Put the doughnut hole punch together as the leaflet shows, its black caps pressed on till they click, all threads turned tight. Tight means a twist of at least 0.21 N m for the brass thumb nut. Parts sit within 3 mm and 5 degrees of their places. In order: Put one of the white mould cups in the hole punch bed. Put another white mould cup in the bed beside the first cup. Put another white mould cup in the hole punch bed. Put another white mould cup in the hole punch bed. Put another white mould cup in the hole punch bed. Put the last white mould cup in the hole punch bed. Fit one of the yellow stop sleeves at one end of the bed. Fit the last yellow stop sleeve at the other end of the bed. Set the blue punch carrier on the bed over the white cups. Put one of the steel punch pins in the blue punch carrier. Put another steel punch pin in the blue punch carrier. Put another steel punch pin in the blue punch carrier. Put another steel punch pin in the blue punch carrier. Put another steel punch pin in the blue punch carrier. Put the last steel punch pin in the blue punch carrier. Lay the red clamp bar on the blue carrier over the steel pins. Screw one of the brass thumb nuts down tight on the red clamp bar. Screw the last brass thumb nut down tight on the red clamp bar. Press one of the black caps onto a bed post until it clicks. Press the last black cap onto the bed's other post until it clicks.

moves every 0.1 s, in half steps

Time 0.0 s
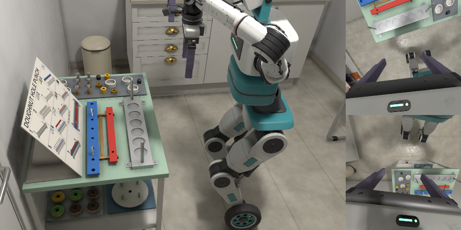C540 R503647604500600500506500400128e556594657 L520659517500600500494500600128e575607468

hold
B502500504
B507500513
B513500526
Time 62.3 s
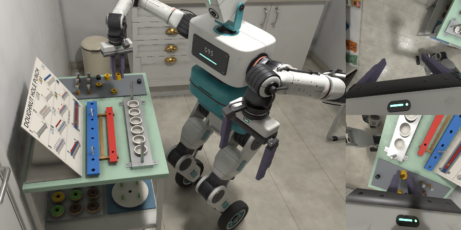C540 R450708569500600500410500457024e459643644 L557667410500600500438500578128e619624444

R576454469500524500500
R563464475499526498500e498464477
R550476479501526497500
R529496487499522498500
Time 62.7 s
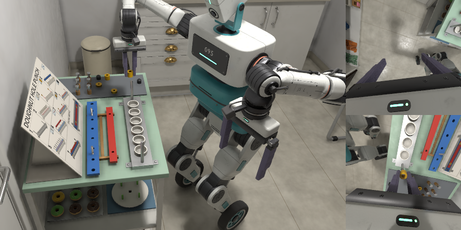C540 R463701563499600500403499475024e458636639 L557667410500600500438500578128e619624444

R513512494499516498500
R504514500
R502510499
R499506498
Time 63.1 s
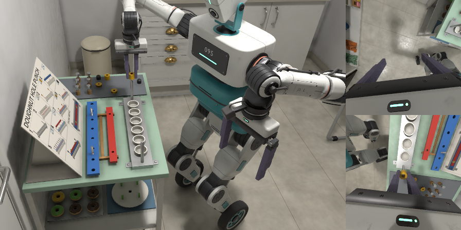C540 R464704563500600500402500480024e458636638 L557667410500600500438500578128e619624444

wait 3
R500500500
hold
hold
R500508500
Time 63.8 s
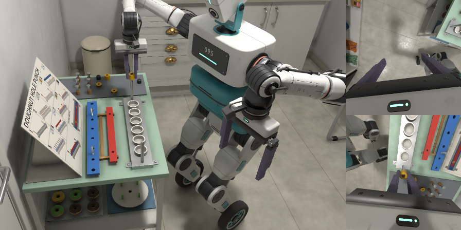C540 R464704563500600500402500479024e458636638 L557667410500600500438500578128e619624444

R500514500
R501514502
R501514502
R500522500
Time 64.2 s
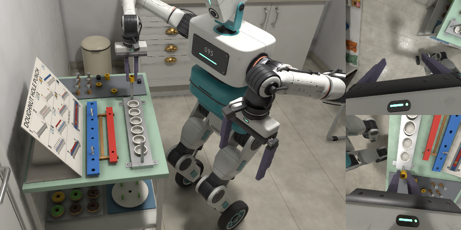C540 R464708563500600500402500479024e457637638 L557667410500600500438500578128e619624444

R500532500
R500546500
R500558500
R500562500
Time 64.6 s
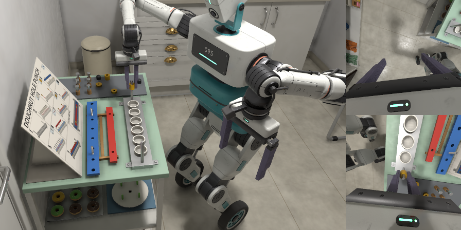C540 R464719563500600500402500479024e456641637 L557667410500600500438500578128e619624444

R500562500e493514494
R500562500e493510490
R500558500
R500538500
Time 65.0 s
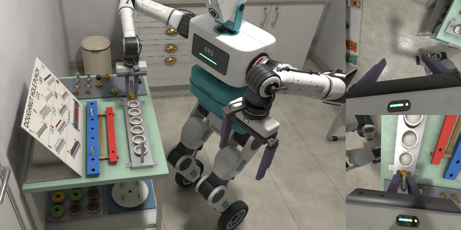C540 R464732563500600501402500479024e454644635 L557667410500600500438500578128e619624444

R499516498
hold
R500500500
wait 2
R500500500500500500514
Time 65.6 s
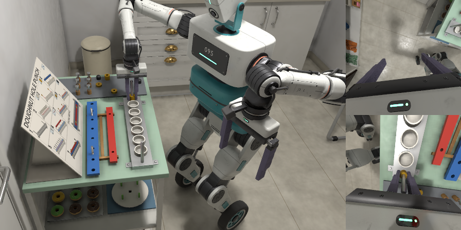C540 R464733563500600500402500479024e454645635 L557667410500600500438500578128e619624444

hold
hold
hold
R500498500
R500492500
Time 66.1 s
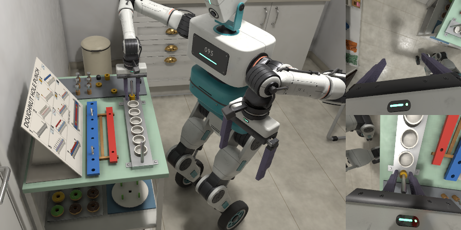C540 R464733563500600500402500479038e454645635 L557667410500600500438500578128e619624444

R500472500498498501500
R500442500497492499500
R500420500497488499500
R500408500497484499500
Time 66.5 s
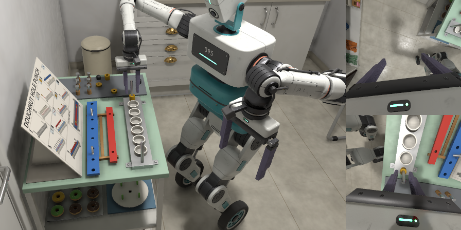C540 R464721563500600498403500474038e456642638 L557667410500600500438500578128e619624444

R492410510497482497500
R476420529497482497500
R461448549497482497500
R448486564497482497500
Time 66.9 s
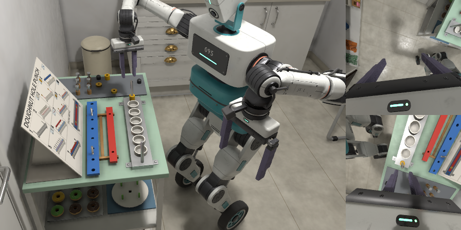C540 R459704569502600495408500461038e461644647 L557667410500600500438500578128e619624444

R441512572497482497500
R439524572497482499500
R441530572497482499500
R441530572497482499500
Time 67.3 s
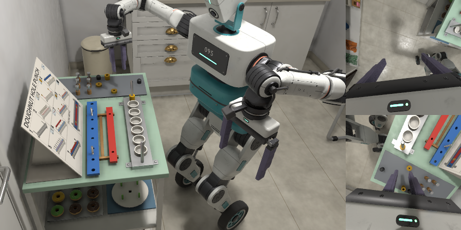C540 R446708585505600492414500448038e469654660 L557667410500600500438500578128e619624444

R441530572497482499500
R441528573497482499500
R447534566497482499500
R454544554497482499500
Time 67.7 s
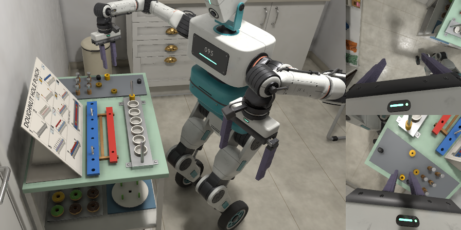C540 R433715601508599489422500437038e475660665 L557667410500600500438500578128e619624444

R467550539498482496500
R483550521499482498500
R494542507497484499500
R498530501497486499500
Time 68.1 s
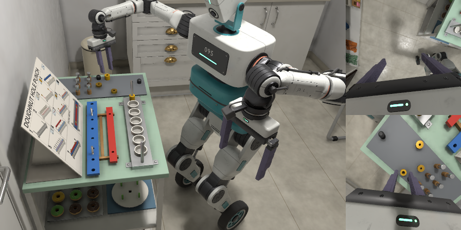C540 R429726606512599489431500427038e476660665 L557667410500600500438500578128e619624444

R500518500
R502506499500496500500
hold
hold
